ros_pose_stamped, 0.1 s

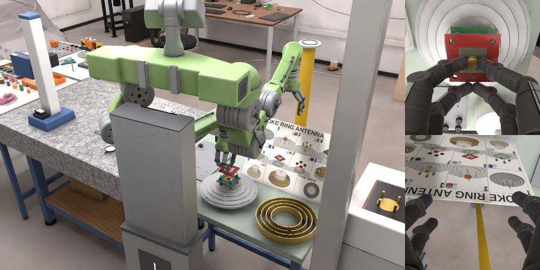R 590 -214 344, 0 0 -100, 0 100 0, 100, tips 18 -58 146, 18 58 147, -18 58 147, -18 -58 147. L 324 -44 156, 0 1 -100, -99 11 0, 10, tips 18 13 146, 18 -14 146, -18 -6 146, -18 7 146. Base. Camera -971 -641 1139, 76 41 -50, 47 -88 -2
right_pose: {position: {x: 0.5900, y: -0.2142, z: 0.3443}, orientation: {x: 0.000, y: -1.000, z: 0.000, w: 0.001}}
right_gripper: {position: 0.1000}
right_thumb: {thumb_x: 0.0184, thumb_y: -0.0581, thumb_z: 0.1464}
right_index: {index_x: 0.0184, index_y: 0.0579, index_z: 0.1469}
right_middle: {middle_x: -0.0184, middle_y: 0.0579, middle_z: 0.1469}
right_ring: {ring_x: -0.0184, ring_y: -0.0579, ring_z: 0.1469}
left_pose: {position: {x: 0.3238, y: -0.0436, z: 0.1564}, orientation: {x: -0.668, y: 0.745, z: 0.001, w: 0.002}}
left_gripper: {position: 0.0103}
left_thumb: {thumb_x: 0.0185, thumb_y: 0.0127, thumb_z: 0.1460}
left_index: {index_x: 0.0184, index_y: -0.0136, index_z: 0.1461}
left_middle: {middle_x: -0.0184, middle_y: -0.0057, middle_z: 0.1460}
left_ring: {ring_x: -0.0184, ring_y: 0.0066, ring_z: 0.1463}
base: {forward: 0.0000, left: 0.0000, turn_left: 0.000}

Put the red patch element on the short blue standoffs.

right_pose: {position: {x: 0.5897, y: -0.2142, z: 0.3444}, orientation: {x: 0.000, y: -1.000, z: 0.001, w: 0.000}}
right_gripper: {position: 0.1004}
right_thumb: {thumb_x: 0.0184, thumb_y: -0.0583, thumb_z: 0.1471}
right_index: {index_x: 0.0184, index_y: 0.0582, index_z: 0.1469}
right_middle: {middle_x: -0.0184, middle_y: 0.0582, middle_z: 0.1469}
right_ring: {ring_x: -0.0184, ring_y: -0.0575, ring_z: 0.1469}
left_pose: {position: {x: 0.3240, y: -0.0432, z: 0.1533}, orientation: {x: -0.664, y: 0.747, z: 0.001, w: 0.000}}
left_gripper: {position: 0.0000}
left_thumb: {thumb_x: 0.0185, thumb_y: 0.0092, thumb_z: 0.1452}
left_index: {index_x: 0.0184, index_y: -0.0081, index_z: 0.1443}
left_middle: {middle_x: -0.0184, middle_y: -0.0004, middle_z: 0.1442}
left_ring: {ring_x: -0.0184, ring_y: 0.0007, ring_z: 0.1443}
